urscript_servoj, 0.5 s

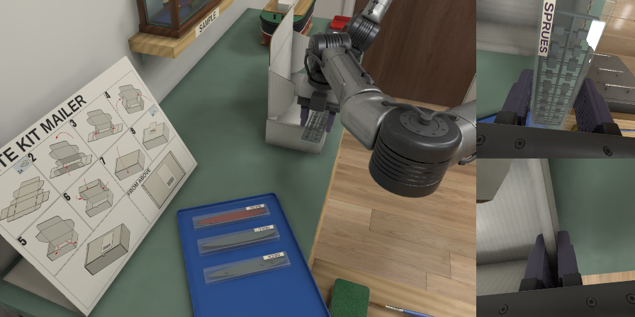R joints 113 -3 -126 97 88 -49 85, 506 86 858, 33 9 -94, 26 -96 1, 9. L joints 98 71 -98 121 92 -89 -26, 424 347 916, 0 0 -100, -97 -23 0, 48. Torso joints 381. Base. Camera 158 1059 1451, 42 -62 -66, -82 -57 0
servoj([1.9645, -0.0450, -2.2002, 1.6872, 1.5334, -0.8521, 1.4792]) # right
rq_move(230) # right
servoj([1.7087, 1.2315, -1.7055, 2.1172, 1.6048, -1.5461, -0.4584]) # left
rq_move(124) # left
set_torso([0.381])
set_base([0.000, 0.000, 0.0000])

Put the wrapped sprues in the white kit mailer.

servoj([1.9666, -0.0450, -2.1988, 1.6890, 1.5362, -0.8543, 1.4783]) # right
rq_move(237) # right
servoj([1.6713, 0.8699, -1.6977, 1.9181, 1.6150, -1.4995, -0.2806]) # left
rq_move(129) # left
set_torso([0.380])
